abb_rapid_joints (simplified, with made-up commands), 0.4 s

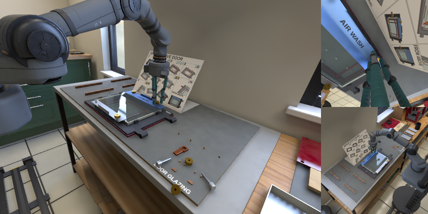R joints 31 -40 60 64 -18 66 -108, 668 -2 66, 0 0 -100, 99 17 0, 32. Torso joints 789. Base. Camera 123 -526 385, 67 61 -43, 69 -72 7
MoveAbsJ [30.9,-40.3,59.7,63.8,-18.1,66.3,-108.4], v10, fine, tool0;
g_MoveTo 32.4;
Set_torso [788.6];
Set_base [0.0,0.0,0.0];

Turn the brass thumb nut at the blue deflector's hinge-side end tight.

MoveAbsJ [30.5,-39.8,59.5,64.2,-17.9,66.0,-159.0], v10, fine, tool0;
Set_base [0.0,0.1,0.0];
